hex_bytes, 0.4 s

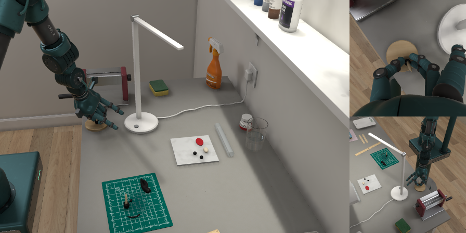R -286 812 1166, 22 92 33, 95 -11 -30, 11, tips 0 -16 144, 35 95 135, 12 12 146, -12 14 147, -35 95 135. Camera 852, 1 56 83, 100 -2 0

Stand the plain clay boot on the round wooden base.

84079385E800800800F00800800800800800800800800800800800800800800800
